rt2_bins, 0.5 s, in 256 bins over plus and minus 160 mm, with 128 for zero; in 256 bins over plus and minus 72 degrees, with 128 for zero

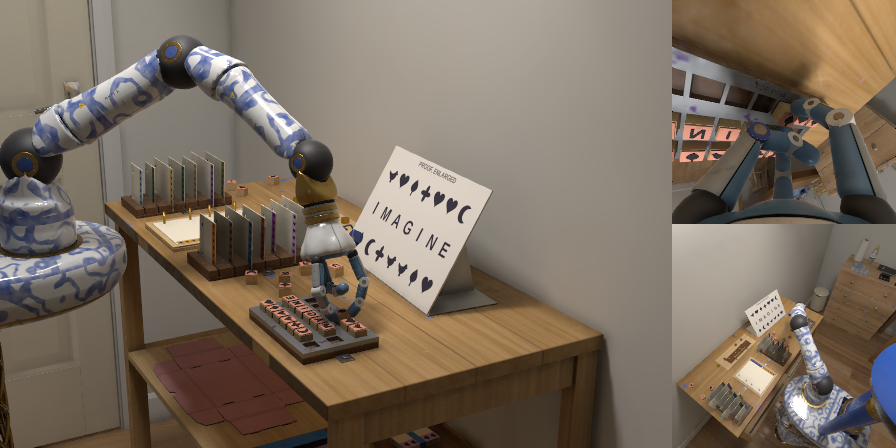R 435 -503 38, 1 -38 -92, 1 -92 38, 28, tips 0 29 102, 17 7 146, -17 8 146. Base. Camera -286 -1830 679, 45 84 -31, 88 -47 0

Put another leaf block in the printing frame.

0 128 129 129 128 128 128 232 128 128 128 128 128 128 128 128 128 128 128 128
